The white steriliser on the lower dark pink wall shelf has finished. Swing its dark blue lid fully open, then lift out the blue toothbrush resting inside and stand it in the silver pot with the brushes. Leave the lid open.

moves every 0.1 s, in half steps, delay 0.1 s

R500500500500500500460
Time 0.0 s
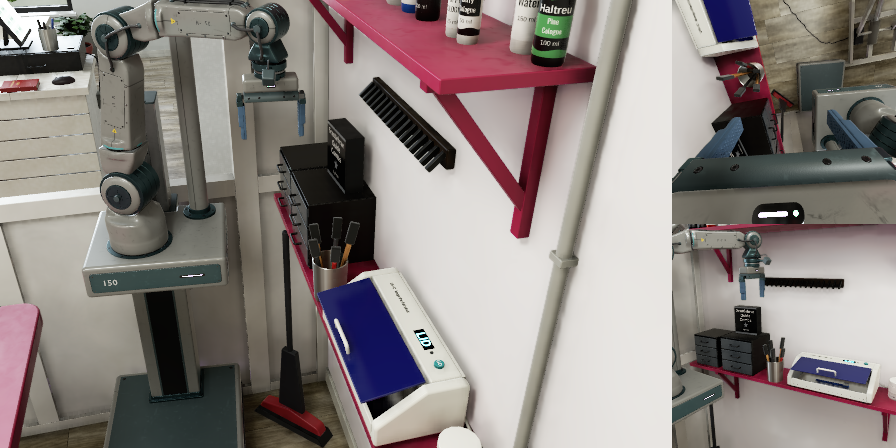C530 R468631564499600501401500483110e385583592

R501504496499500499460
R504510487500500497460
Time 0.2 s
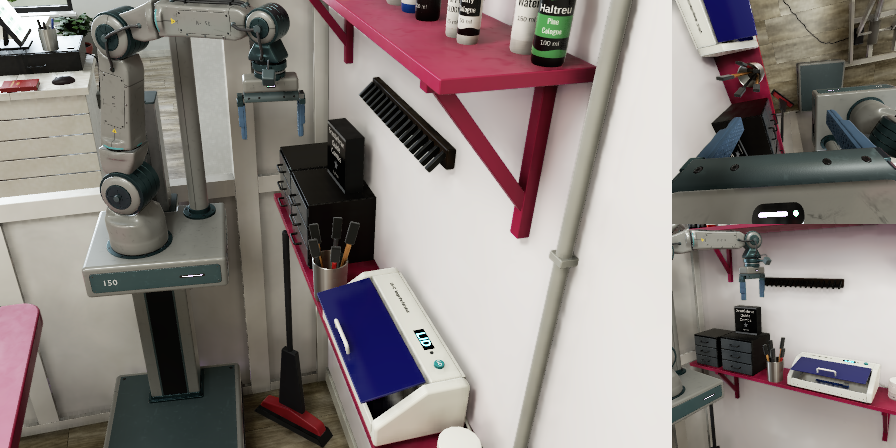C530 R468631564500600500401500483092e385583592

R509524473500500492460
R518540459500500486460
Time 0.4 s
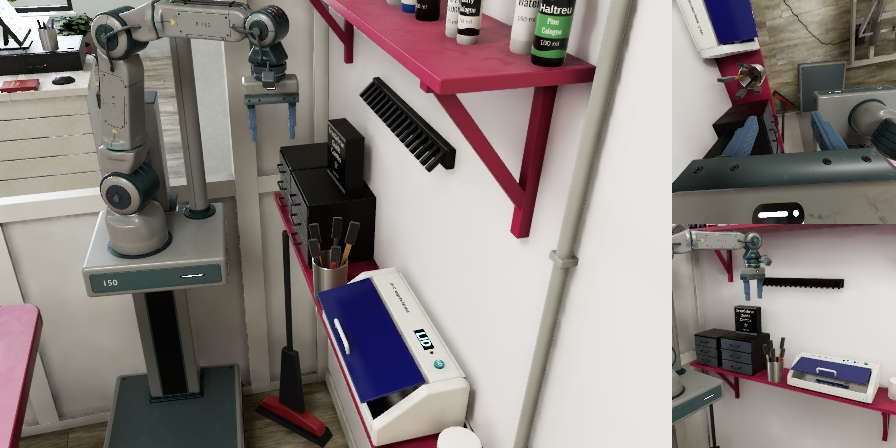C530 R469633563501600500401501483054e385583592

R523554444498500482500
R528564430497500477500
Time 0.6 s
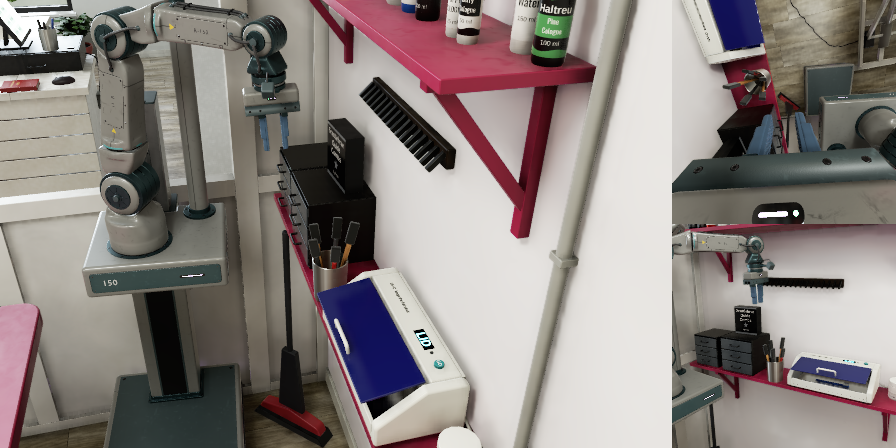C530 R471637558507600500402506483028e385583592

R531570422495500476500
R531572422497500475500
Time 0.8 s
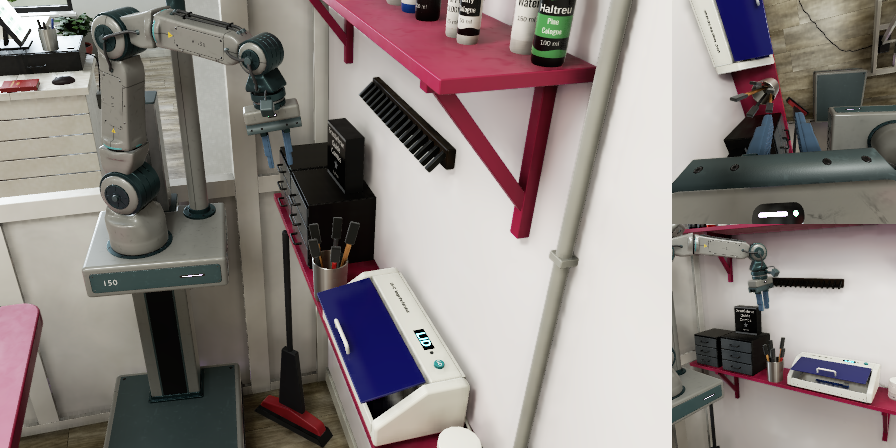C530 R474644550515599499402514483028e386584591

R531572422497500475500
R532574420497500475500
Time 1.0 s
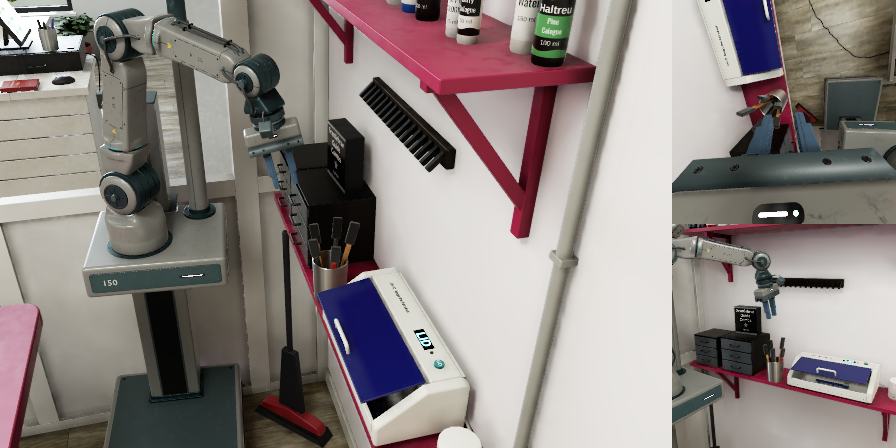C530 R477652542523597498404523483028e388584589

R532574420497500475500
R532572420497500475500
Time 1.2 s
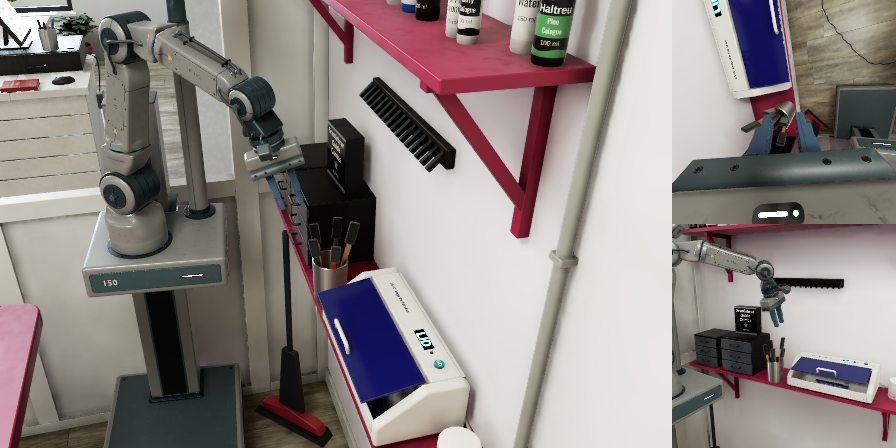C530 R480660534532595497406531483028e391585587

R532570420497500475500
R531572422497500475500
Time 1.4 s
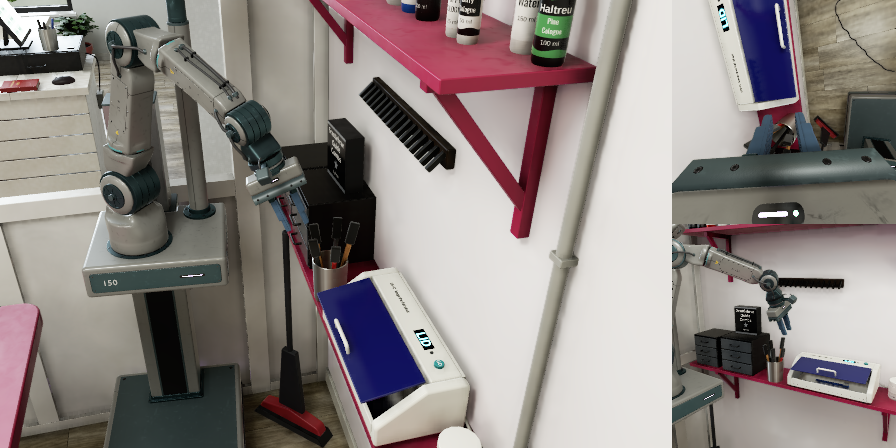C530 R484667526540592496409539482028e395586584

R534572422497500475500
R532572420497500475500
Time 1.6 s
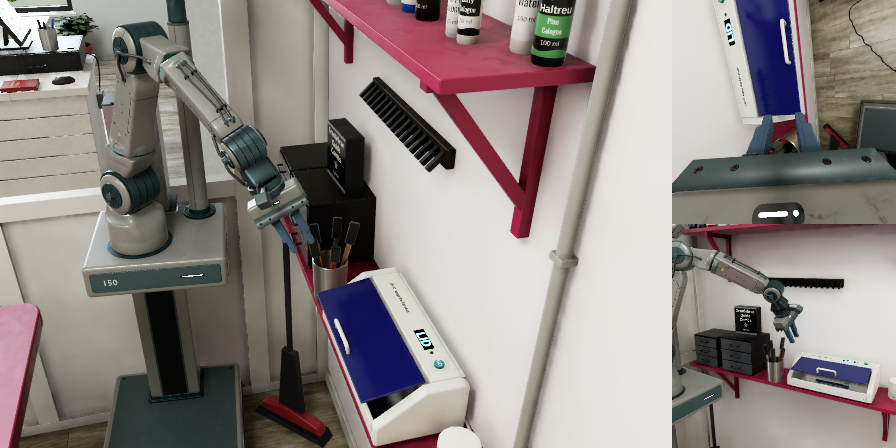C530 R487674518548588496413546482028e399588579

R532570420495500473500
R531570422495500473500
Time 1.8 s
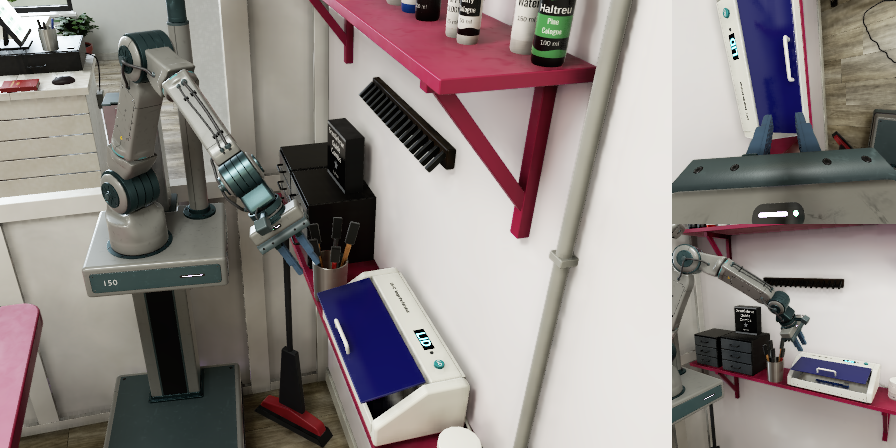C530 R490682510555583495417553482028e404591572

R530564429498500476500e527542420
R526556439498500479500
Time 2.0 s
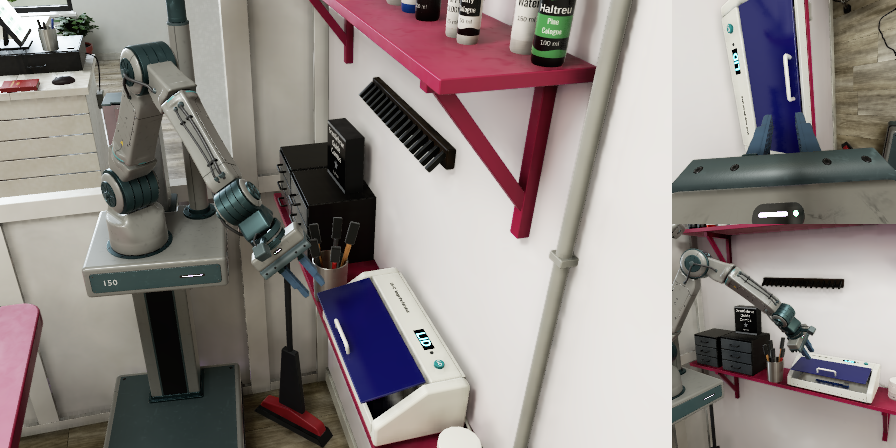C530 R493689502562578493423560481028e407594564

R522542454497500483500
R512526470497500489500
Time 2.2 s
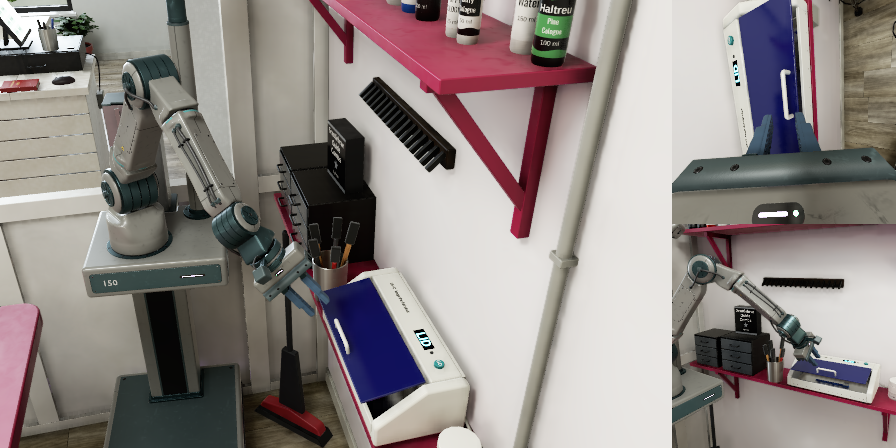C530 R496695496567573493427565481028e409599556

R507512484500500494500
R503504494500500497500
